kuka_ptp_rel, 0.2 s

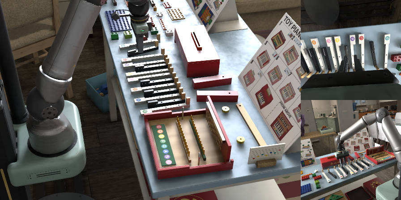R joints -11 26 39 103 -19 59 57, 407 326 93, 0 -1 -100, 0 100 -1, 18. Torso joints 356. Base. Camera 122 -1170 1059, 17 76 -63, 98 -22 -1

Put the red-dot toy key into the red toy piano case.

PTP_REL {A1 -5.37, A2 4.85, A3 -1.55, A4 -4.54, A5 -2.50, A6 0.32, A7 3.99}
